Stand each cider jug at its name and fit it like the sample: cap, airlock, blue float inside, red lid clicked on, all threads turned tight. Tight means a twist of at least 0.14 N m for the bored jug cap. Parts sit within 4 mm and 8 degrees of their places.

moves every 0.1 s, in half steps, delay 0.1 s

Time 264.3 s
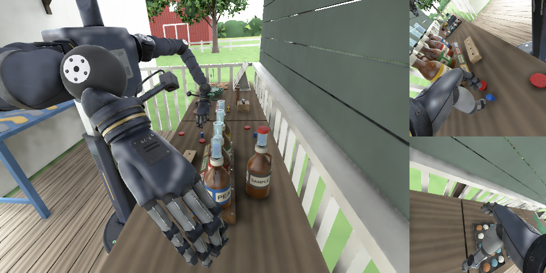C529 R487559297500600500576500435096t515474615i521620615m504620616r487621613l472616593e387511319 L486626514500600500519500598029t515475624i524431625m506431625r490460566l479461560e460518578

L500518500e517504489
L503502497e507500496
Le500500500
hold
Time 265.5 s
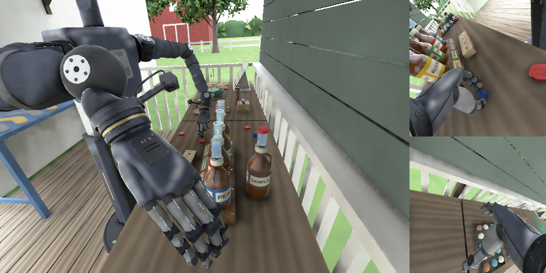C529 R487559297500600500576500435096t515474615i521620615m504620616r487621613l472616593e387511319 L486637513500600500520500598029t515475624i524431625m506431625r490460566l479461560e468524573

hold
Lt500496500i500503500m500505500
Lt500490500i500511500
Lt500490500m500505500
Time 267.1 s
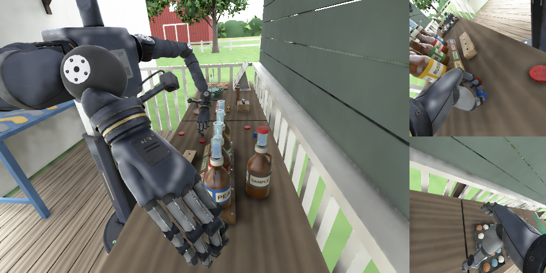C529 R487559297500600500576500435096t515474615i521620615m504620616r487621613l472616593e387511319 L486633513501600500520500598012t515467624i524440626m506438625r490459561l479460555e467523574

L505396482500494503500
L508390471499492501500
L512390459500488500500
L518394448500486500500
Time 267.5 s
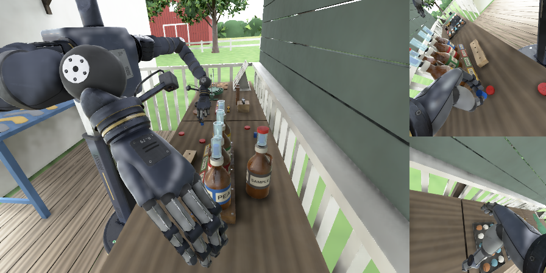C529 R487559297500600500576500435096t515474615i521620615m504620616r487621613l472616593e387511319 L488611508500600500515500599012t515467624i524440626m506438625r490459561l479460555e457515580

L519400441500484500500
L520404433500480503500
L521408426500478503500
L525414420500478500500
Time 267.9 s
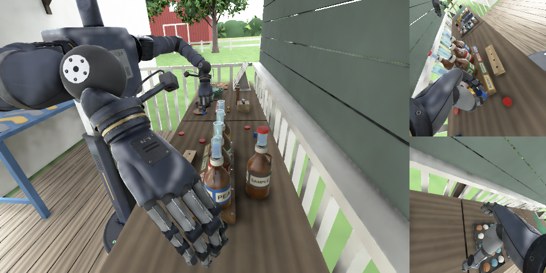C529 R487559297500600500576500435096t515474615i521620615m504620616r487621613l472616593e387511319 L492588494500600500502500600012t515467624i524440626m506438625r490459561l479460555e454513581

L526420416500476500500
L525426412499474501500
L526430408499472501500e579494449
L529436405500472500500e586486437
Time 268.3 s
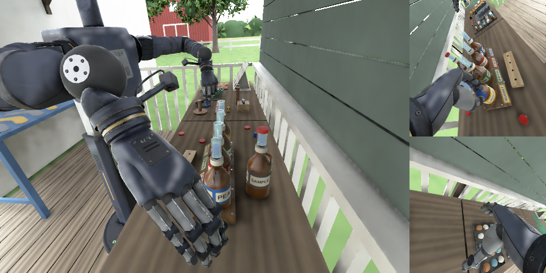C529 R487559297500600500576500435096t515474615i521620615m504620616r487621613l472616593e387511319 L498571476500600500484500599012t515467624i524440626m506438625r490459561l479460555e466514575

L531442401500472500500e587484426
L530448396499470501500e584484414
L531456395499468501500e579478403
L531474392500468500500
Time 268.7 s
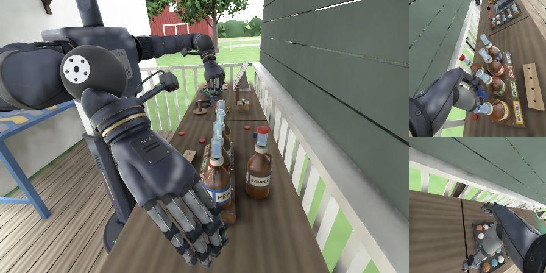C529 R487559297500600500576500435096t515474615i521620615m504620616r487621613l472616593e387511319 L505558453500600500462500593012t515467624i524440626m506438625r490459561l479460555e485511558

L530492399500472500500
L520514427499480499500
L512530459499488499500
L505526487
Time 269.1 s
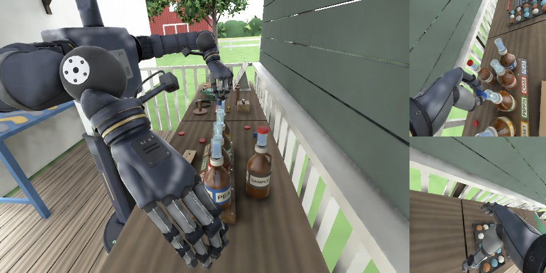C529 R487559297500600500576500435096t515474615i521620615m504620616r487621613l472616593e387511319 L510558434500600501446499584012t515467624i524440626m506438625r490459561l479460555e498509537

hold
hold
hold
L499502499500498500500
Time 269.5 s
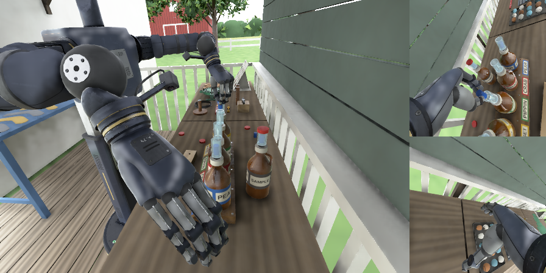C529 R487559297500600500576500435096t515474615i521620615m504620616r487621613l472616593e387511319 L511561433500600500445500584012t515467624i524440626m506438625r490459561l479460555e499510535

hold
hold
hold
hold
